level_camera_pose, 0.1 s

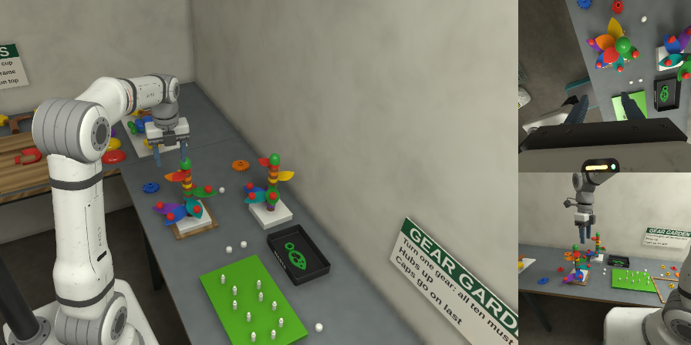R -222 686 905, 0 100 1, 95 0 33, 60. Base. Camera 1037, 3 62 78, 100 -4 0
R444672476500600501595500533060 B500500500

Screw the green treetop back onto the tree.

R444672476500600500595500532060
